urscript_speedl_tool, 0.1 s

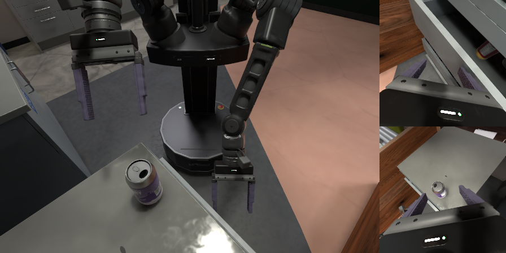R -162 265 281, 5 76 -65, -100 0 -8, 96. L 98 638 220, -3 76 -65, -100 1 6, 95. Camera 729, -4 75 66, 100 5 0

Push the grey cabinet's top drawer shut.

speedl(in_tool([0.000, 0.000, 0.000, 0.00, 0.00, 0.00]), a=5) # right
rq_move(33) # right
speedl(in_tool([0.011, 0.016, 0.010, 0.00, 0.00, 0.00]), a=5) # left
rq_move(32) # left
